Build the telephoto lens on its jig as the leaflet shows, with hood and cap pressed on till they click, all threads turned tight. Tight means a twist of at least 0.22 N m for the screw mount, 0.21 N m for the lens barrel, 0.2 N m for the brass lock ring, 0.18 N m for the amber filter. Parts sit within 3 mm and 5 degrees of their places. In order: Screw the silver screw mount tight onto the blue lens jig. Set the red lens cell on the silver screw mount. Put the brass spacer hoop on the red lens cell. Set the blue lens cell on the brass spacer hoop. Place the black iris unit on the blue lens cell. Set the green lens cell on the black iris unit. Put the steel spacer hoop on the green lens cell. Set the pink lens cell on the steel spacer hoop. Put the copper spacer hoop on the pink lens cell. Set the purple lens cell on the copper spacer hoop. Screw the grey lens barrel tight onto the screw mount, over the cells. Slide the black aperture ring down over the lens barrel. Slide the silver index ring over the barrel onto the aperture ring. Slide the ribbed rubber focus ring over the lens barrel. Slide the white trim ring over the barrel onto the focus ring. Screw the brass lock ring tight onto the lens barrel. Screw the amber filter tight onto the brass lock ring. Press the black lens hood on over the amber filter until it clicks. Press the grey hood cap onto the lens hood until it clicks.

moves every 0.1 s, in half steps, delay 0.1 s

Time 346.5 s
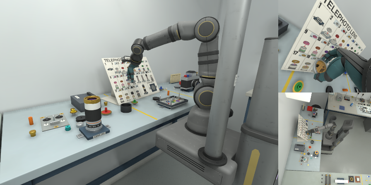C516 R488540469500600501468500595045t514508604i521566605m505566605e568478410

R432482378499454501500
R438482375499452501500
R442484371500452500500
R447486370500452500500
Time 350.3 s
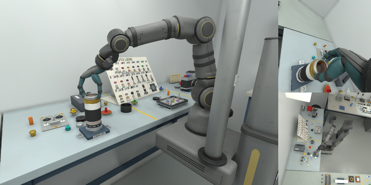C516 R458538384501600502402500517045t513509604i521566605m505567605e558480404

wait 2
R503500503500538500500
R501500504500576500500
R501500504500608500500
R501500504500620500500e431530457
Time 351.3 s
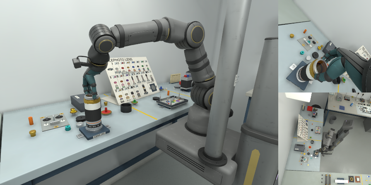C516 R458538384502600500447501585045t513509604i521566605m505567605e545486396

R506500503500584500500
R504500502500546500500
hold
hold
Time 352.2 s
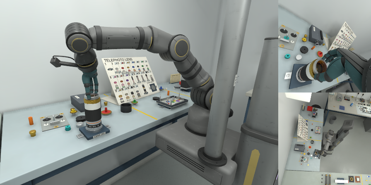C516 R458538385502600500499500600046t513508604i521566605m506567605e532496390

R501500501500480500500t500499500i500502500m500502500
R501500501500446500500t500499500i500502500m500503500
R501500501500408500500t499498500i500503500m500503500
R501498501500380500500t499494500i500509500m500508500
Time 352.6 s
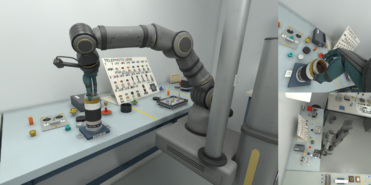C516 R458538385502600500481500598051t514505604i521569605m506570605e535493391

R503498500499368501500
R503498500499364501500t499497500i499506500
R503498500499364501500
R503498500499368501500t500501500
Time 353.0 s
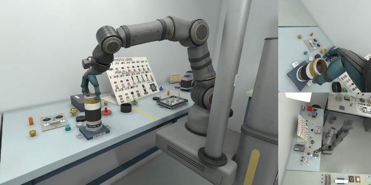C516 R458539384502600501419501559064t513500604i520577605m506577605e551483399

R501498501499372501500
R500496503497376503500
R498494504497380503500
R497494506497378503500
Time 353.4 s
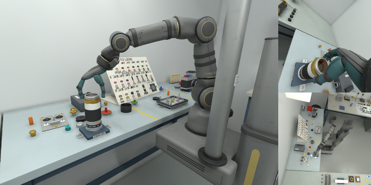C516 R459539384502600502401502489064t513501604i520577605m506577605e560479405

R497496503497372503500
R497496500496366501500
R497496500494364500500
R497496500494362500500
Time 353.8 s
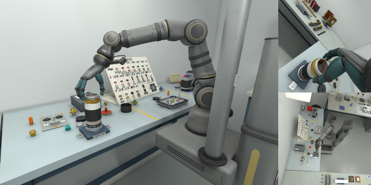C516 R459538384500600503440502420063t513501604i520577605m506577605e550483411

R499498501496362498500
R500498503496386498500
R501500504499428499500
hold
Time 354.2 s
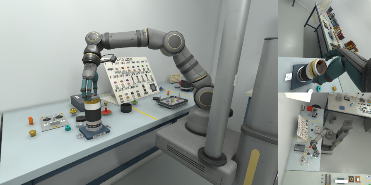C516 R458538384500600501499501400063t513501604i520577605m506577605e535491415

hold
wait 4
R501498501
R503498500
hold
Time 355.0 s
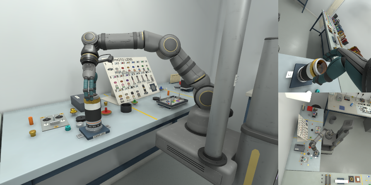C516 R458538384500600501507501400063t513501604i520577605m506577605e531495416

hold
R501498501
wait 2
Rt500506500i500494500m500495500
hold
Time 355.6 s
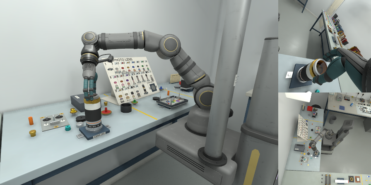C516 R459538384500600501507501400063t513501604i520577605m506577605e532495415

Rt500506500m500495500
Rt500505500i500495500m500495500
Rt500501500i500495500m500495500
Ri500495500m500495500
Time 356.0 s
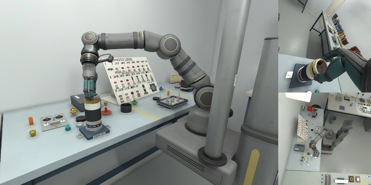C516 R458538384500600501507501400051t513507604i520570605m506570605e532495415

Rt500499500i500495500m500498500
Rt500511500m500496499
Rt501522497i499492499m500492498
Rt502531494i499488498m499488496
R501498501499522501500t502529494m499488497
R501498501499562501500t501529494i499485498m500485497
R501498501500598500500
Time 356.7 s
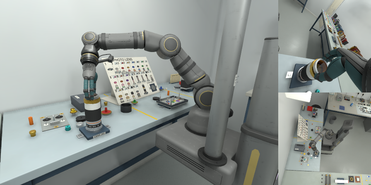C516 R458538384500600501501501400046t513509604i520567605m505568605e535492415

R501498501500620500500
R501498501500626500500
R503500503499628501500
R501500504499626501500t504529494
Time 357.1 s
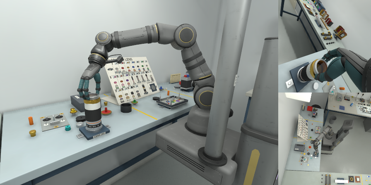C516 R459538384501600501447501415045t511509605i521566605m506568606e547484412

R501500504499624501500
R503500503499620501500
R503500503500618500500
R503500503501618501500
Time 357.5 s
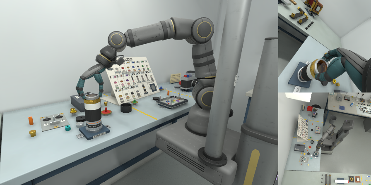C516 R458538384501600500402501479045t511510605i521567606m506569606e560479405

R503500503503620500500t505527494m499483495
R501500501503626500500
R501500501503630500500
R501498501503630500500
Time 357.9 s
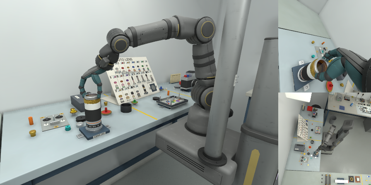C516 R458538384501600499411502546045t513511605i521568606m506569605e554481402

R501498501503630500500
R503498500503620500500
R503500500503586500500
hold
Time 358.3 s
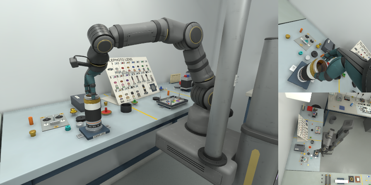C516 R458538384500600499463501593045t514510605i521568606m506568605e541488395

hold
hold
R503498500
Rt501526494i497484497m499485496
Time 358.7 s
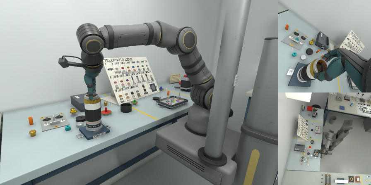C516 R458538384499600500475500597045t515510605i521568606m506568605e539490394

Rt500513498i499492499m500493498
R503498500500496497500t500499500i501500500m501500500
R503498500500492497500i501501500m500501500
R503498500500488500500t500499500i500502500m500501500
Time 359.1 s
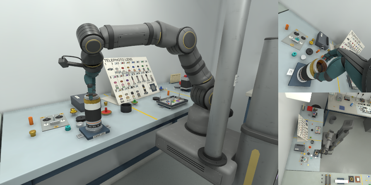C516 R458538384500600500474500597049t515508605i521570606m506570605e539490394

R501500501500464500500t500498500i500502500m500502500
R501500501500428500500t500497500i500502500m500503500
R501498501500396500500t499492500i499508500m500509500
R501498501500380500500t498493500i499507500
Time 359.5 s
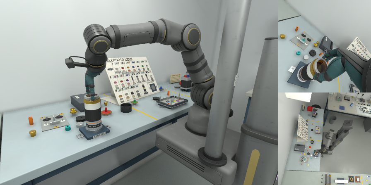C516 R458538384500600500444501583056t515505605i521574606m506574606e546485398

R503498503500376500500t498496500i499504500m500504500
R501498501500376500500m500499500
R501498501500378503500
R500496503500380503500
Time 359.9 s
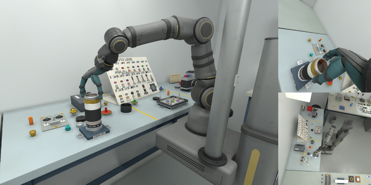C516 R459539384502600500403502526064t513501605i520578606m506578606e558480404

R498496504500382503500
R497496506499382501500
R496496504497382503500
R497496503496378501500
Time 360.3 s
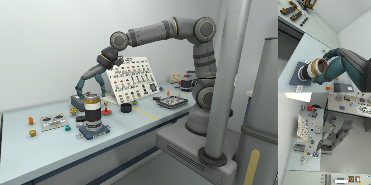C516 R459539384501600501405502468064t513501605i520578606m506577606e560479406

R499496501496374501500e426526532
R500496500496372501500
R500498500499372501500
R500498503499372501500
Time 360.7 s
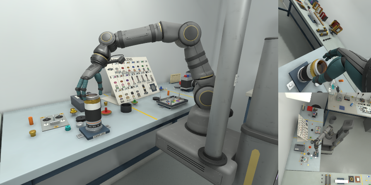C516 R459538384501600501450501414064t513501605i520578606m506577606e549483411

R501500504499388501500
R500500506497426500500
R501500504
hold
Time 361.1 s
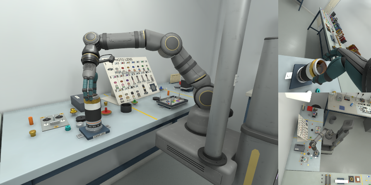C516 R458538384500600500505500400064t513501605i520578606m506577606e533493415

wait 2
Rt500501500m499499500
Rt500504500i500497500m499495500
hold
Rt500504500i500497500m500495500
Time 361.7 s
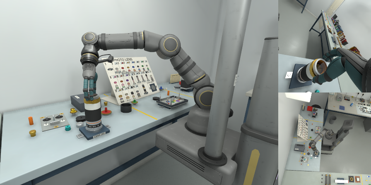C516 R458538384500600500507500400060t513503605i520576606m505575606e532494416

Rt500504500i500497500m500495500
Rt500504500i500497500m500495500
Rt500504500i500497500m500495500
Rt500504500i500496500m500499500
